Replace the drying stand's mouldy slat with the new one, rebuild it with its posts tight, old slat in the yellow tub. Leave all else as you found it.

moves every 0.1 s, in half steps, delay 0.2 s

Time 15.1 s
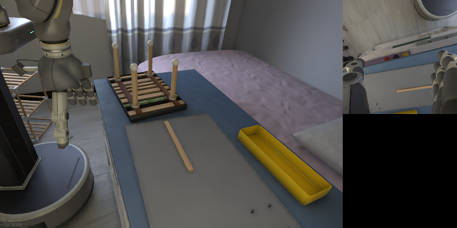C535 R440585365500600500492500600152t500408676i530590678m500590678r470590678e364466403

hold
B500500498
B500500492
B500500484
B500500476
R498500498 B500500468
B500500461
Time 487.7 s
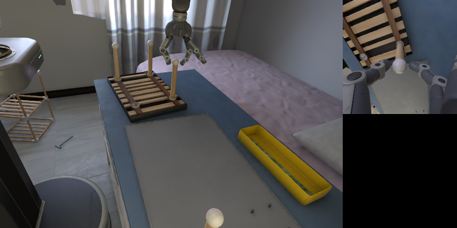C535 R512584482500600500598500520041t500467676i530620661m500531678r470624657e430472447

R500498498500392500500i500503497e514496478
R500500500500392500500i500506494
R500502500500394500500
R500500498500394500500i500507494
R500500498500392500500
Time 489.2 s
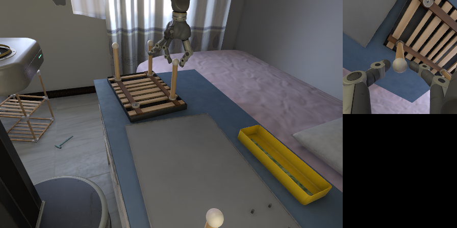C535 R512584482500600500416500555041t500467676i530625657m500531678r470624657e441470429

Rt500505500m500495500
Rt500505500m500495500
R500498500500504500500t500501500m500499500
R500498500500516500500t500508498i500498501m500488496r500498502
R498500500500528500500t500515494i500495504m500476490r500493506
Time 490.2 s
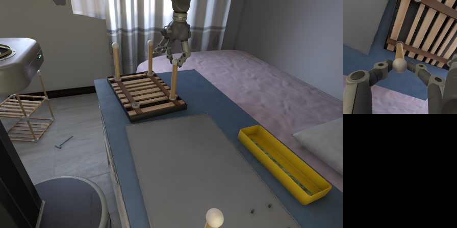C535 R512584482499600500432499574025t500474675i530615665m500523677r470617663e441470431

R500498500500534500500i500494504r500492505
R498498500500534500500r500492505
R498496500498536500500i500496503r500492505e490500516
R498498500498536500500
R498498500500540500500i500500499
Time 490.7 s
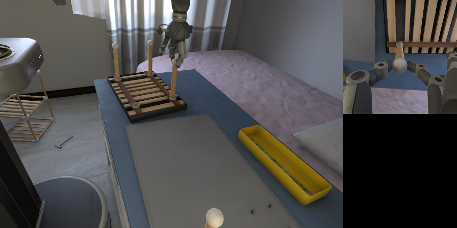C535 R512584482500600500461500592025t500474675i530606671m500523677r470605671e439470433

R498498500500564500500i500503498
R498498500500592500500
R498498500500604500500
R498498500500606500500
R498498502498608500500e477506536
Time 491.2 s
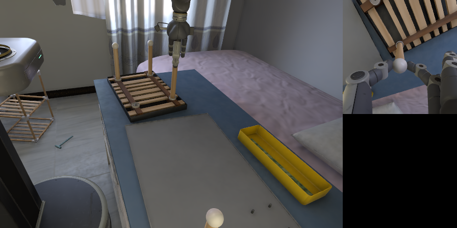C535 R512584482500600500507500600025t500474675i530603673m500523677r470599675e436470437

R498498502498608500500
R498498502500606500500
R498498502500606500500
R498498502500606500500
R500498502500606500500
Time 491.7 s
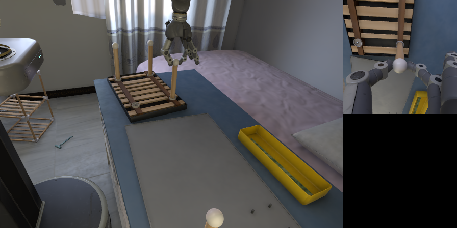C535 R512585482500600500589500546025t500474675i530605672m500523677r470599675e431471445

R500498502500606500500e479516536
R500498502500606500500
R500498502500608500500
R500498502500608500500
R502498502500606500500
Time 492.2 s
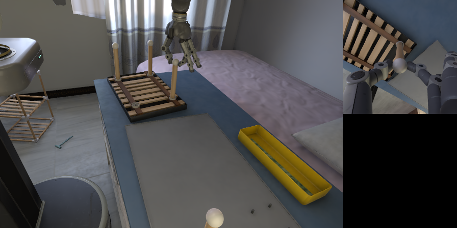C535 R512585482500600500586500448025t500474675i530605672m500523677r470599675e426475454

R502498502500606500500
R502498502500606500500
R502498502500606500500e481532534
R502498500500606500500
R502498500500606500500
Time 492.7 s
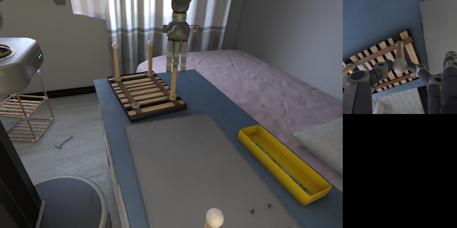C535 R512585482500600500500500400025t500474675i530605672m500523677r470599675e421481462

R502498500500606500500
R502498500500600500500
R500498500500562500500
R500498500500522500500
hold
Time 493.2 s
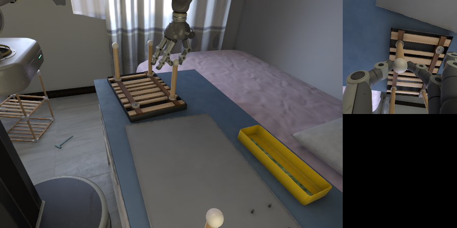C535 R512585482499600500415500447025t500474675i530605672m500523677r470599675e417490470

hold
Rt500516494i500502499m500476491
Rt500505499i500501500m500492498
R500498498500500500500t500499500m500501500
Rt500498500m500502500
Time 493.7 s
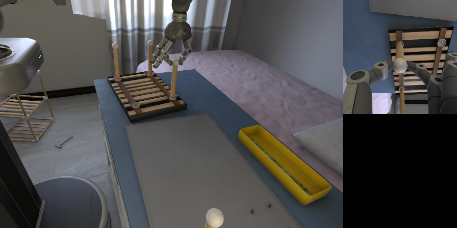C535 R512585482499600500407499463025t500474675i530606672m500523678r470599675e417491471

Rt500497500m500502500
Rt500496500m500503500
R500498500t500490500i500509494m500509500r500512492
Rt500492500i500514489r500515491
R500500500i500511492r500516489
Ri500509493r500514490
